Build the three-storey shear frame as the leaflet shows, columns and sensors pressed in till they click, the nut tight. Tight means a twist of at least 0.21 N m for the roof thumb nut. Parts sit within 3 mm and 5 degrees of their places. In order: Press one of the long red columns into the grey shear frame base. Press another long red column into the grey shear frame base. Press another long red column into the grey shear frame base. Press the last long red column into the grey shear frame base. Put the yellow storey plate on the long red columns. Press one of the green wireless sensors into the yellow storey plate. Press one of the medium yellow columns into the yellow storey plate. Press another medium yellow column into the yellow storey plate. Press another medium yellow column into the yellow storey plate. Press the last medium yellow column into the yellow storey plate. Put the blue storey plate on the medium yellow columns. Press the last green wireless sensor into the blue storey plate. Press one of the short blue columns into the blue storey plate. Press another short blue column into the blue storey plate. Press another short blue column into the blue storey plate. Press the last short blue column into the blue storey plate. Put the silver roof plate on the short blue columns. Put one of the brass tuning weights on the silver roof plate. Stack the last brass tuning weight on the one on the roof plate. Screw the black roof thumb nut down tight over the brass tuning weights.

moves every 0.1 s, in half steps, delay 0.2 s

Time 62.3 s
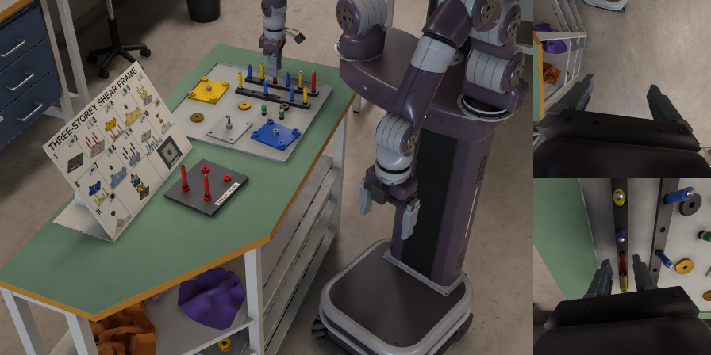C541 R502797737500600500473500404038e520678710 L558751512500600500571500430094e590644549

hold
hold
hold
R502498501
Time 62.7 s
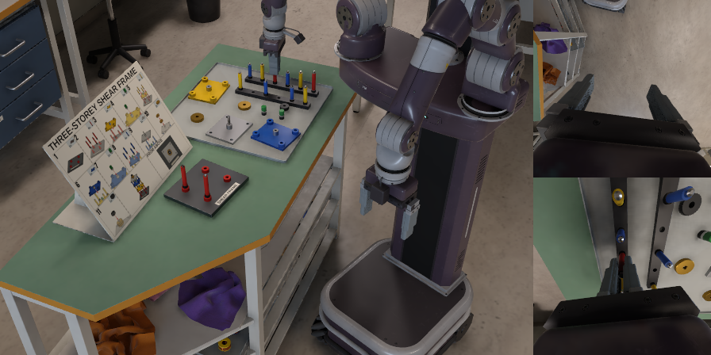C541 R502797737500600500473500404011e520678710 L558751512500600500571500430094e590644549

hold
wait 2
R503472499
R500446494
R494426475
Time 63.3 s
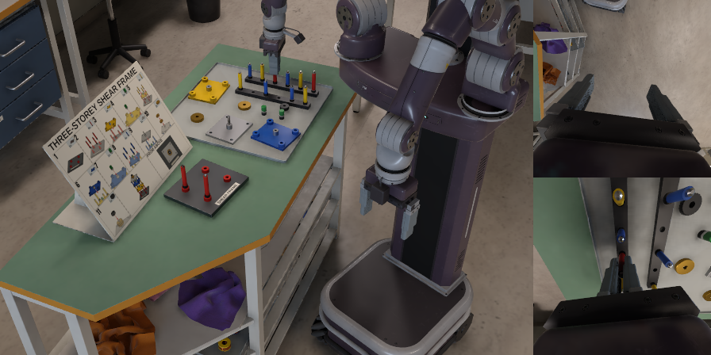C541 R502797737500600500473500404011e520678710 L558751512500600500571500430094e590644549

R488418451
R483428425
R477448406
R472474396
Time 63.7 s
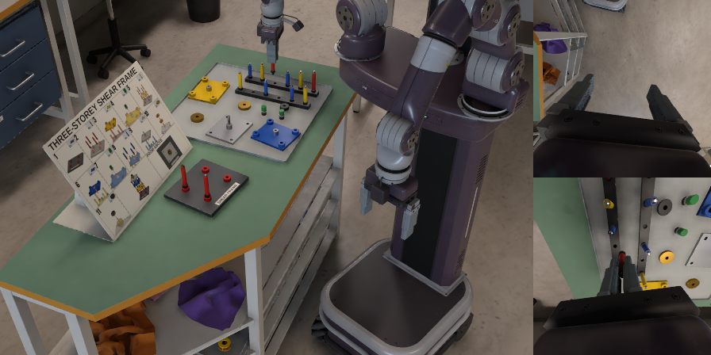C541 R500782731500600501473501404011e521666703 L558751512500600500571500430094e590644549

R472494392
R472506390
R472510390
R472512390
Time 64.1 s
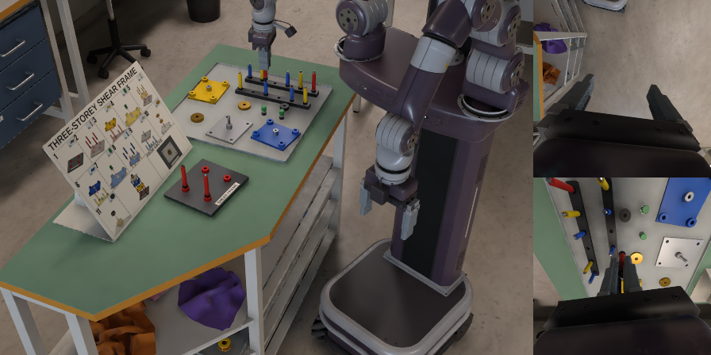C541 R494778709501600501473501404011e517657690 L558751512500600500571500430094e590644549

R473512388
R473512388
R472512390
R473512388
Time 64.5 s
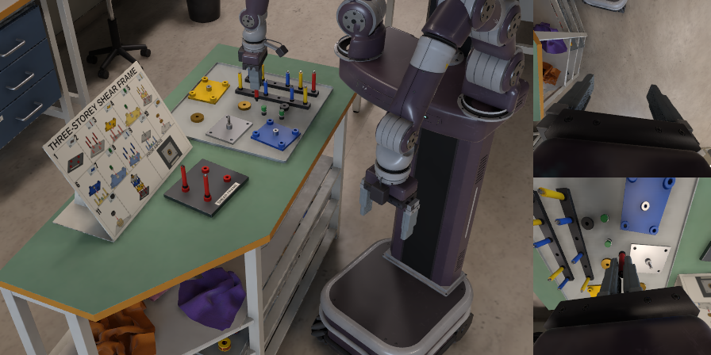C541 R487780686501600501473502404011e510657677 L558751512500600500571500430094e590644549

R474512390497498503500
R473512388
R473512388
R472510390
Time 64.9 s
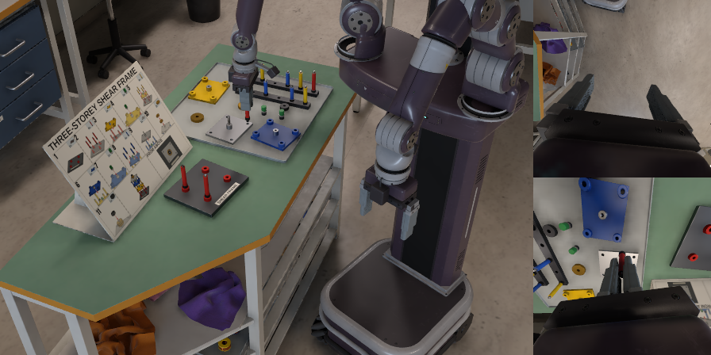C541 R481783664500600501473501404011e504659662 L558751512500600500571500430094e590644549

R474510390
R474512390
R474512392496500500500
R476510397
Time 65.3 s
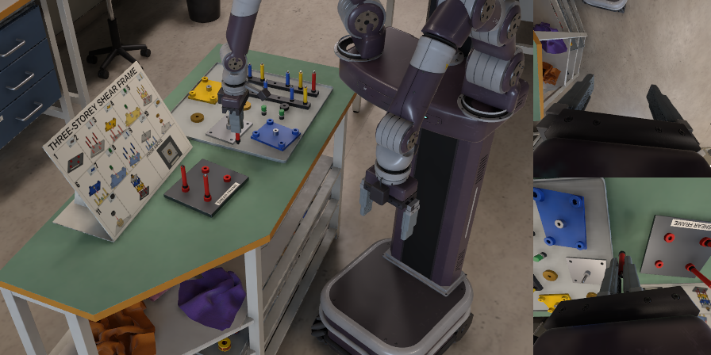C541 R474786641500600501473501404011e501663646 L558751512500600500571500430094e590644549

R478508409
R484506428
R490504452
R496502475
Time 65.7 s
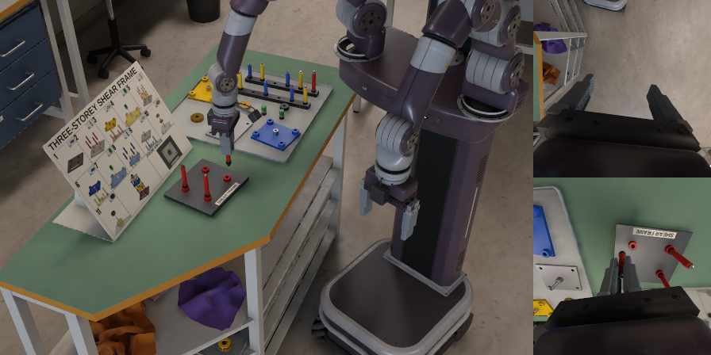C541 R469788621500600501473501404011e499668633 L558751512500600500571500430094e590644549

R500500494
R502498501
hold
hold
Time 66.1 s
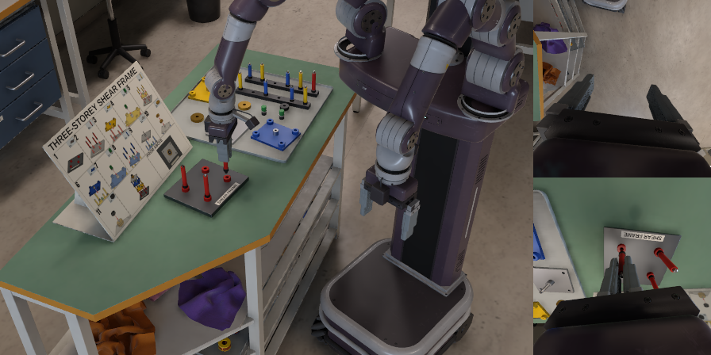C541 R468789617500600500473500404011e499670629 L558751512500600500571500430094e590644549

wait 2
R502508501
R504518501
R504520501
R502514501
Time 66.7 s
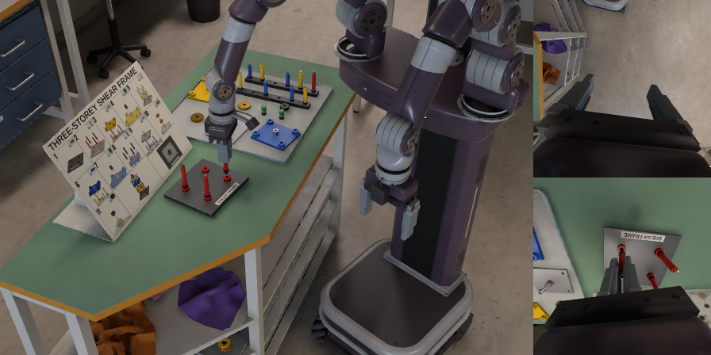C541 R468790617500600500473500404011e499671629 L558751512500600500571500430094e590644549

R502514501
R502516501
R502510501
hold
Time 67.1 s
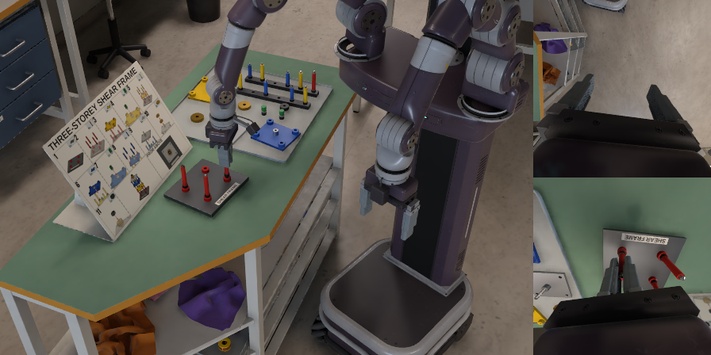C541 R468794617500600500473500404011e497674629 L558751512500600500571500430094e590644549

hold
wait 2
R502512501
R503520499
R503520499
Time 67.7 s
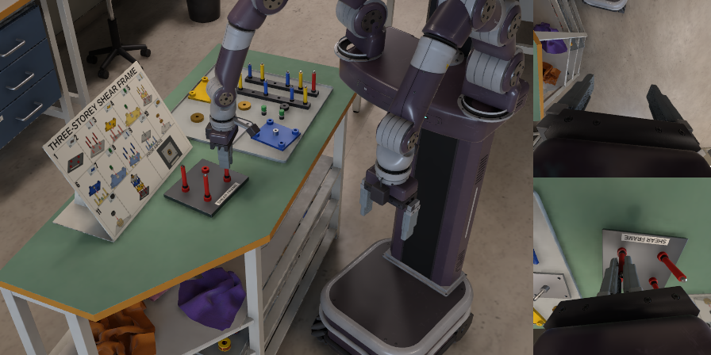C541 R468795617500600500473500404011e497675629 L558751512500600500571500430094e590644549

hold
R503512499
R503504499
R503496499
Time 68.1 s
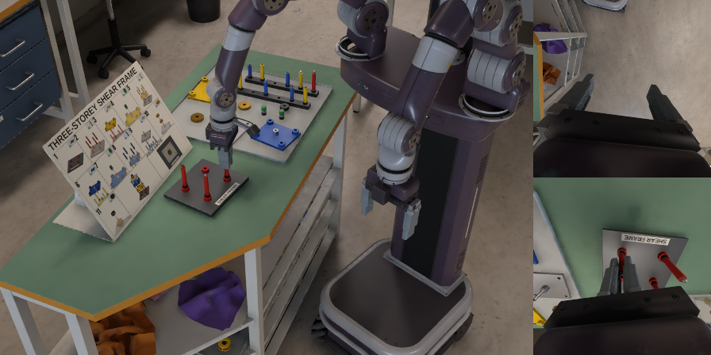C541 R468795617499600500473500404011e497676628 L559751512500600500571500430094e590644549

R503490499
hold
hold
hold
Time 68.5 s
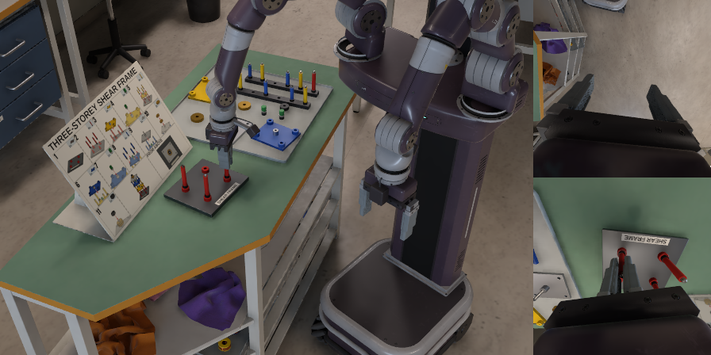C541 R468795617500600500473500404011e497675628 L558751512500600500571500430094e590644549

hold
R503492499
R503496499500500500527
hold
R503498499
hold
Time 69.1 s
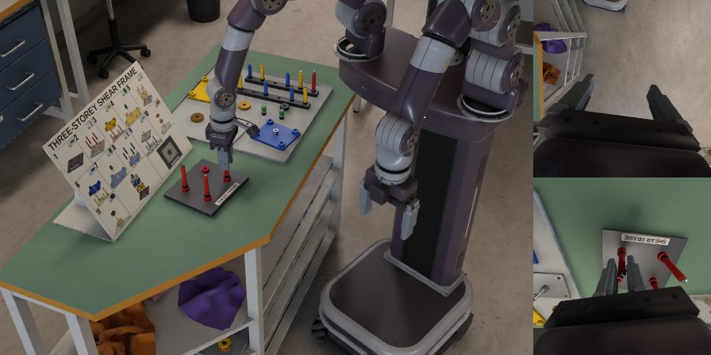C541 R468795617499600500473500404035e497675628 L558751512500600500571500430094e590644549

hold
hold
hold
hold
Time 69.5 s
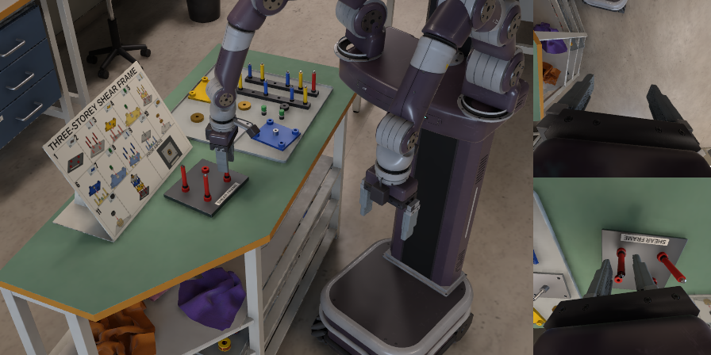C541 R468795616500600500473500404038e497675628 L558751512500600500571500430094e590644549

hold
R502474501
R504450506
R514436524
R530438547
R544460572
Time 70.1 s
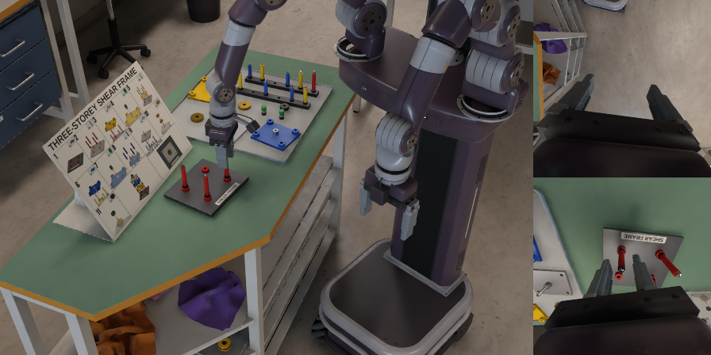C541 R468790617500600500473500404038e499671629 L558751512500600500571500430094e590644549

R552486590
R557500595
R556502597
R558502598
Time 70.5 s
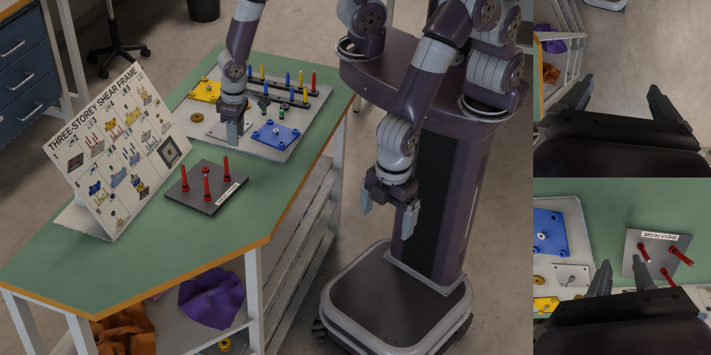C541 R476782630499600500473499404038e504660638 L558751512500600500571500430094e590644549

R560502599
R559502601
R560502599
R561502599e533498572 Le500498500
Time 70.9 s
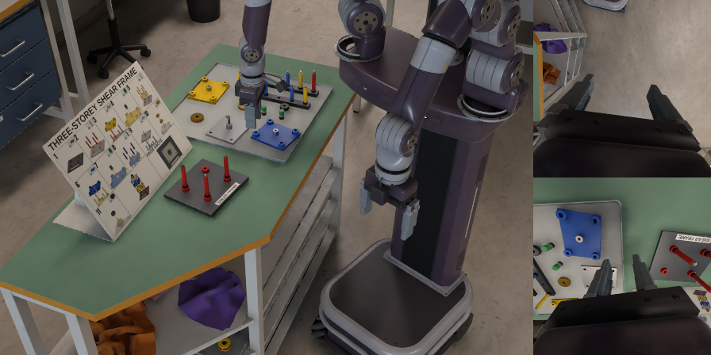C541 R488782650499600499474499404038e507657651 L558751512500600500571500430094e590644549

R560500599e545500570 Le498498499
R559500601e550502567 Le498498499
R561502599e543504569
R561502599e536502571
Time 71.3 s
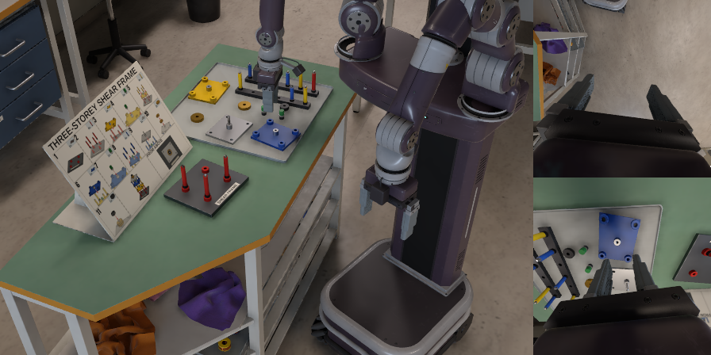C541 R500782670499600499473499404038e514657666 L558751512500600500571500430094e590644549

R563502602e535502573
R563502602e538504571
R563502600e540504566
R564502598503502497500e544508561 Le501498503
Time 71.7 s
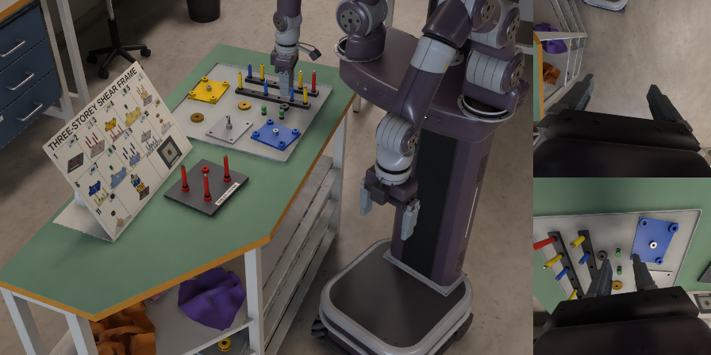C541 R512783690499600499473498404038e524657681 L558751512500600500571500430094e590644549

R562502597
R558502592
R551500581
R539500561
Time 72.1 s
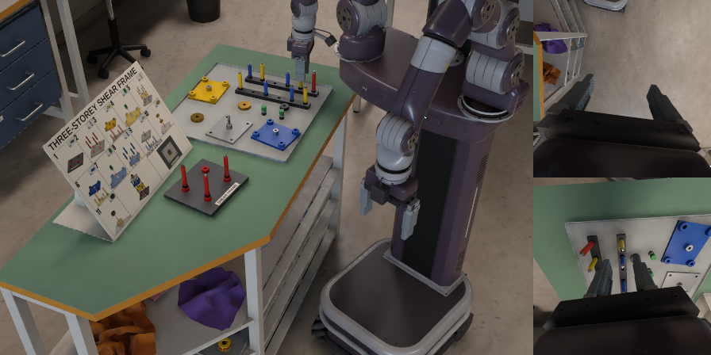C541 R525783710499600499473498404038e534659694 L558751512500600500571500430094e590644549

R527500542
R515498523
hold
hold
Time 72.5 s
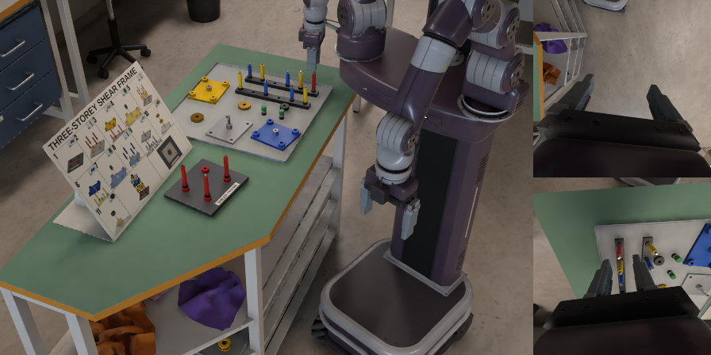C541 R533784723500600499473499404038e540661701 L558751512500600500571500430094e590644549

hold
hold
R501522498
R499544497
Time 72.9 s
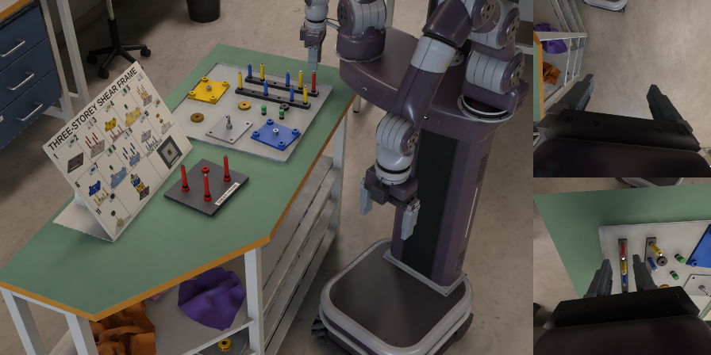C541 R533783724500600500473500404038e541661701 L558751512500600500571500430094e590644549

R499554497
R500550500
R502538501
R503524499
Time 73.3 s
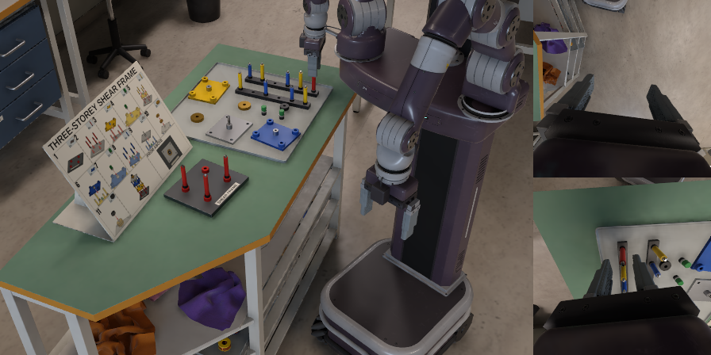C541 R533791723500600499473499404038e539667704 L558751512500600500571500430094e590644549

hold
hold
R500498500
R500500500502500501462
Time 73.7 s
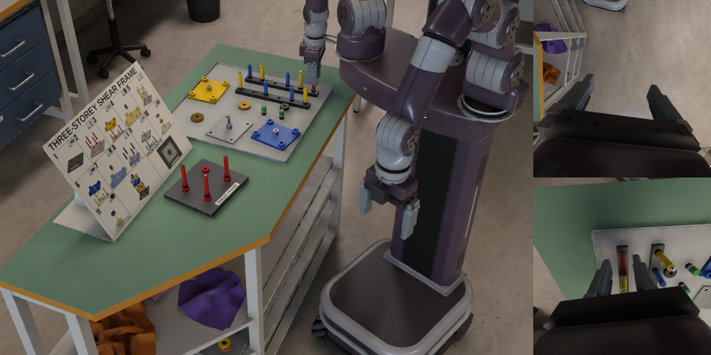C541 R533797723500600499473500404038e538672707 L558751512500600500571500430094e590644549

hold
hold
hold
hold
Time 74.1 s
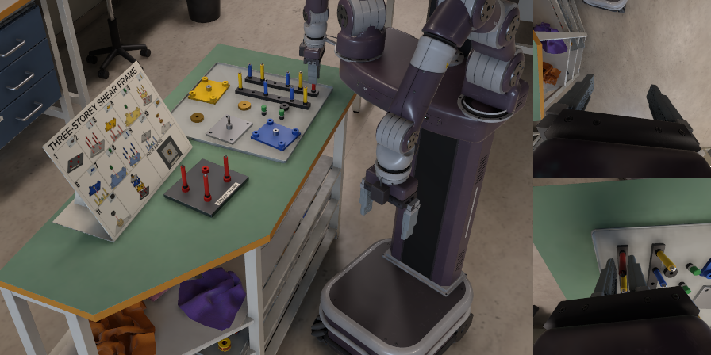C541 R533797723500600500473500404011e538672707 L558751512500600500571500430094e590644549

hold
R503472499
R500444496
R486424480
R470416461
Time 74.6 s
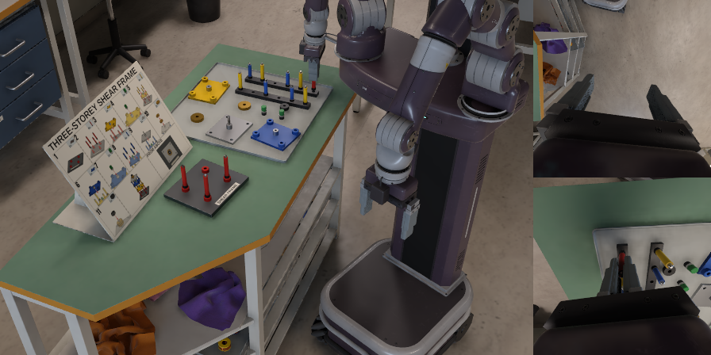C541 R533793723500600501473500404011e539670706 L558751512500600500571500430094e590644549

R455420443498498499500
R445436429
R434464418
R431490411
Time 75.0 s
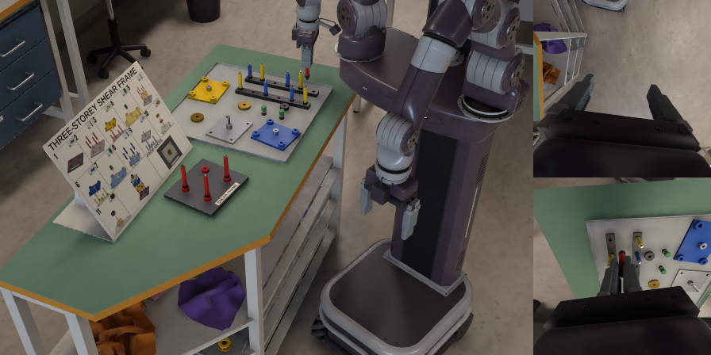C541 R526777715500600501473502404011e537656694 L558751512500600500571500430094e590644549

R429506408
R429512408497500503500
R429514410
R428514407
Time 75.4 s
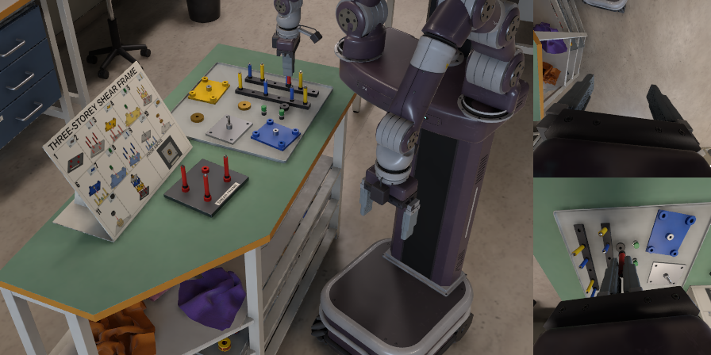C541 R511776697501600501473502404011e528652682 L558751512500600500571500430094e590644549

R429514408
R429514408
R431514409
R431514409
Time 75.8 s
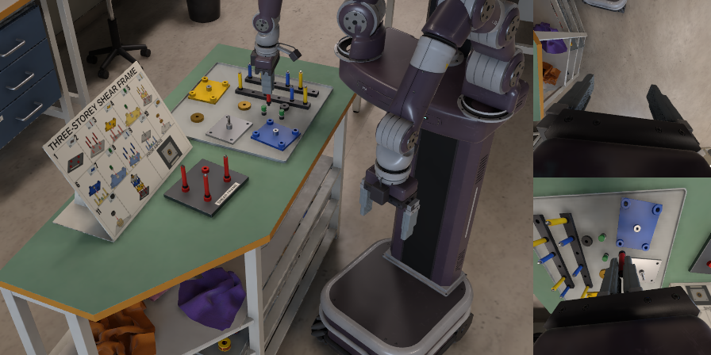C541 R495779679501600501473502404011e517655671 L558751512500600500571500430094e590644549

R431514409
R429512408
R431512409
R431514409
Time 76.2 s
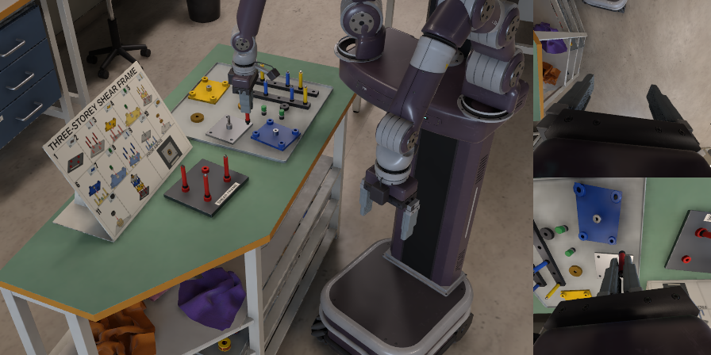C541 R480782660501600502473502404011e507660659 L558751512500600500571500430094e590644549

R431514411
R433512411
R437512417
R445510424
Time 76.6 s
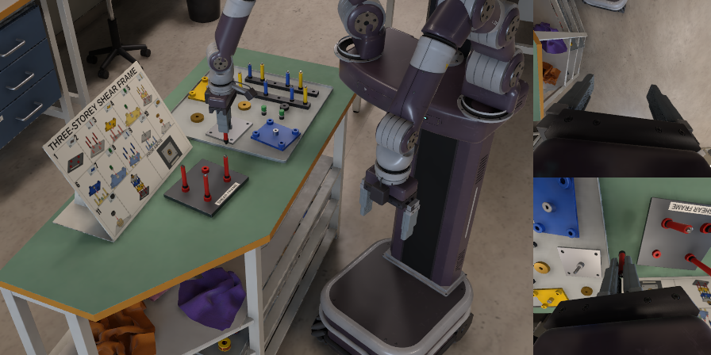C541 R465786642501600501473502404011e500667647 L558751512500600500571500430094e590644549

R458506442
R470504459497498501500
R486502480
hold
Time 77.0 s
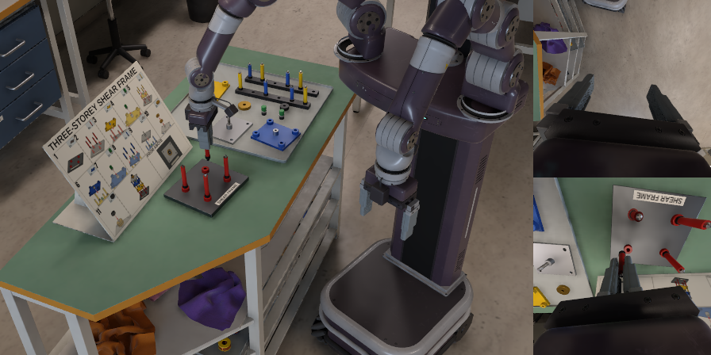C541 R454788628501600501473501404011e494674638 L558751512500600500571500430094e590644549

hold
hold
hold
hold
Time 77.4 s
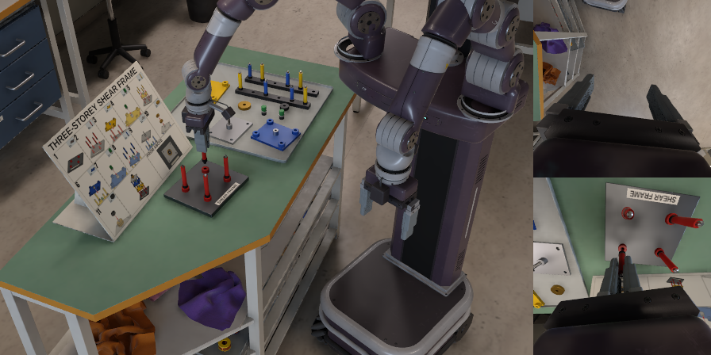C541 R452788627500600500474500403011e493676637 L558751512500600500571500430094e590644549

hold
R500510500
R501520498
R503522499
R502516501
R502514501
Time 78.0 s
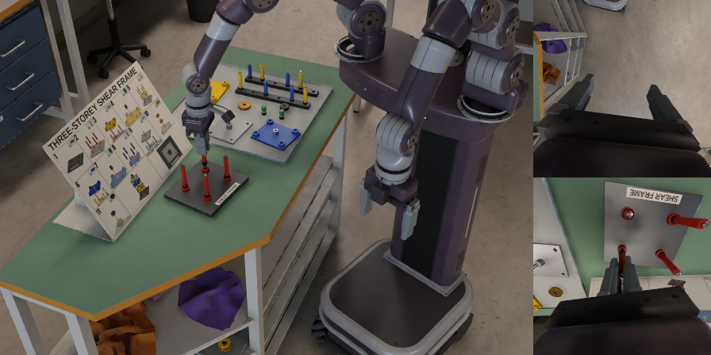C541 R452791626500600500474500403011e493678637 L558751512500600500571500430094e590644549

R502516501
R502510501
hold
hold
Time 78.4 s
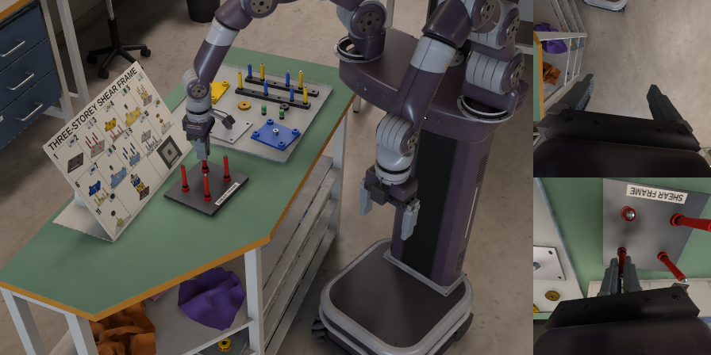C541 R452795626500600500474500403011e492681636 L558751512500600500571500430094e590644549

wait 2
R502512501
R503520499
R503522499
hold
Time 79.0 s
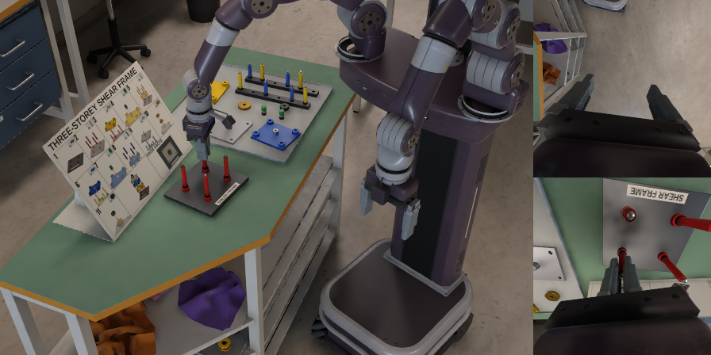C541 R452795626500600500474500403011e491681636 L559751512500600500571500430094e590644549

R502514501
R502506501
R502500501
R503494499
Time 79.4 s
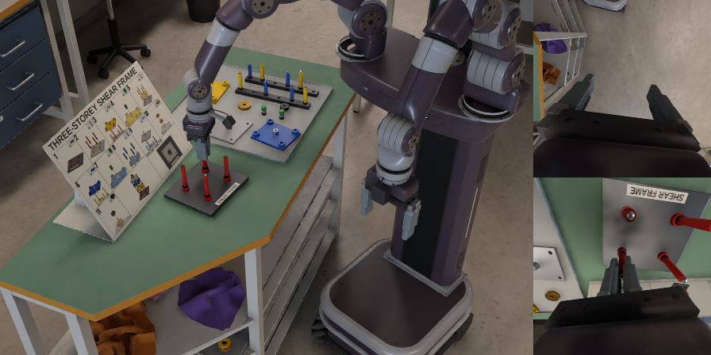C541 R452795626500600500474500403011e491681636 L558751512500600500571500430094e590644549

R503492499
hold
hold
R503494499
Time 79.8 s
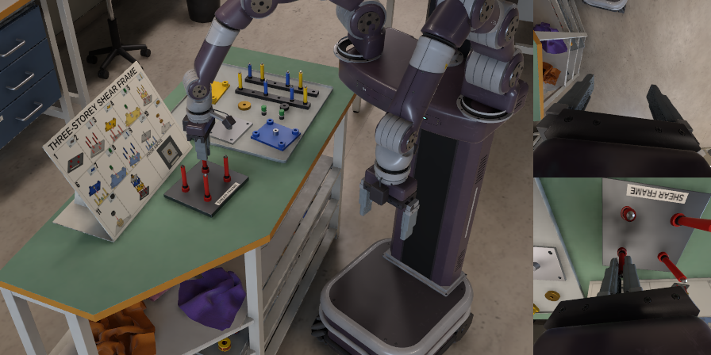C541 R452795626500600500474500403011e492681636 L558751512500600500571500430094e590644549

R503498499500500500527
hold
hold
hold
hold
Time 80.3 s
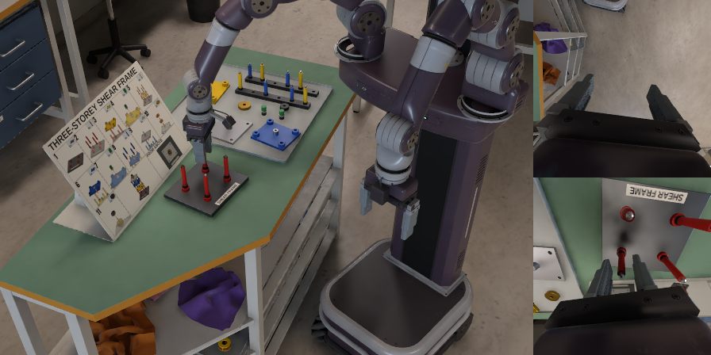C541 R452795626500600501474500403038e492681636 L558751512500600500571500430094e590644549

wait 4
R504498501
hold
hold
hold
R502472501500500500504
R500448506
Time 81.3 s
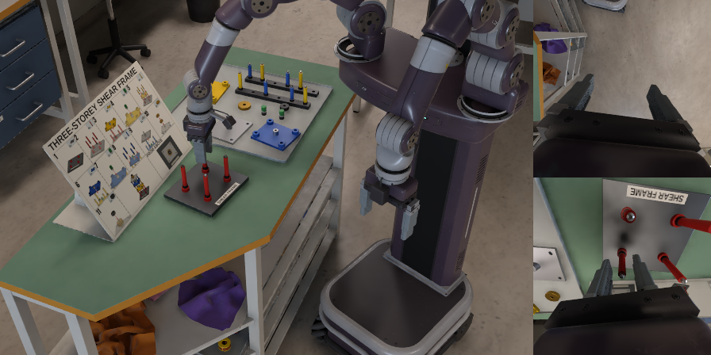C541 R452795626500600500474500403038e492681636 L558751512500600500571500430094e590644549

R499436532500498500500
R499442559500496500500
R498468587500494500500
R495496605500492500500
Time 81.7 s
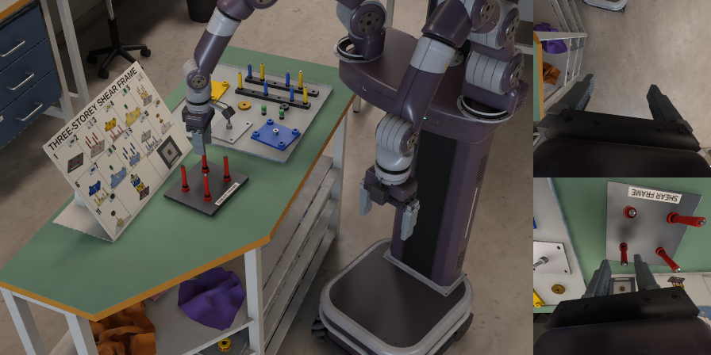C541 R452787629500600500474500403042e494674639 L558751512500600500571500430094e590644549

R495514613500492500500
R494520615501492498500
R495520613503492499500
R496520614502492501500
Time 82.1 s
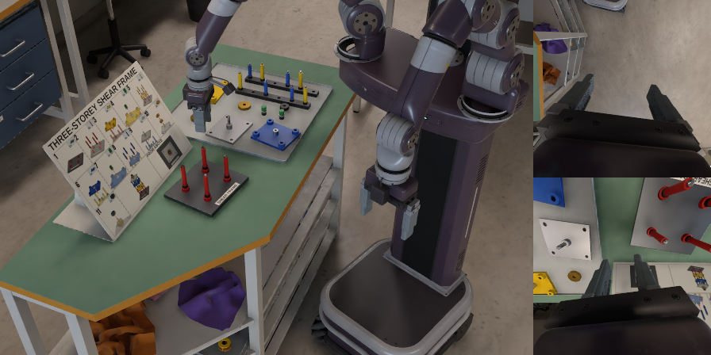C541 R451784649500600499479499402042e494671651 L558751512500600500571500430094e590644549

R497520612502492501500
R495520613502492501500
R495520613502492501500
R496522614502492501500
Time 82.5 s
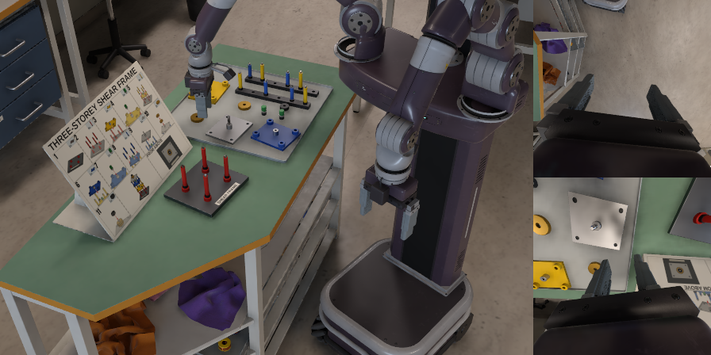C541 R450789673501600499485499401042e492676665 L558751512500600500571500430094e590644549

R496520614503490503500
R497520612504490501500
R496520614502492501500
R495520611502492501500
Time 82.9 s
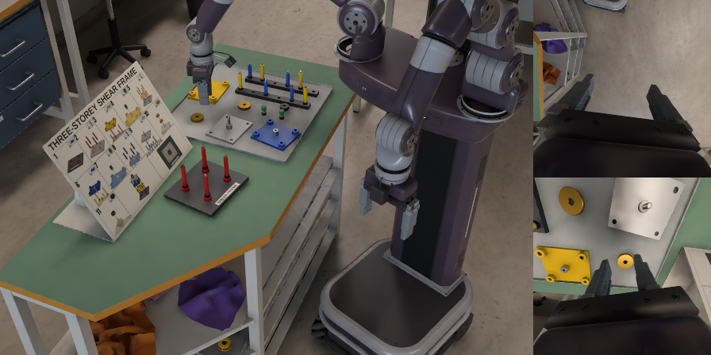C541 R449794696500600499492499400042e491683680 L558751512500600500571500430094e590644549

R495518605502492501500
R497516595502494501500
R498512574503496503500
R499508549503496503500
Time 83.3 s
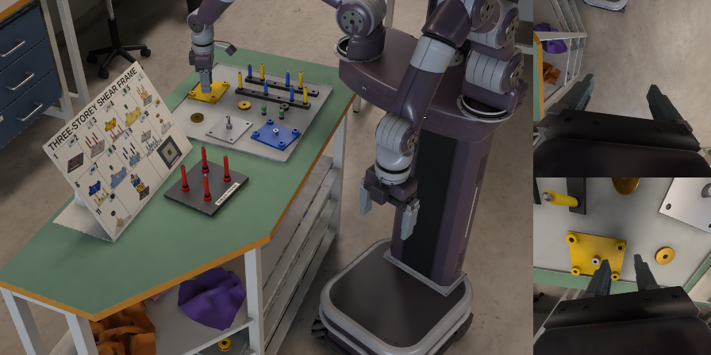C541 R448798719501600499498499400042e492694692 L558751512500600500571500430094e590644549

R501502526
hold
hold
hold
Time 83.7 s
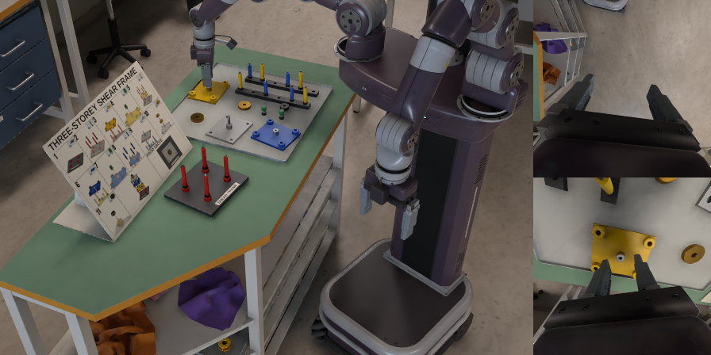C541 R448800730500600500500500400042e494701698 L558751512500600500571500430094e590644549

R502498501500500500500
hold
hold
R503498499
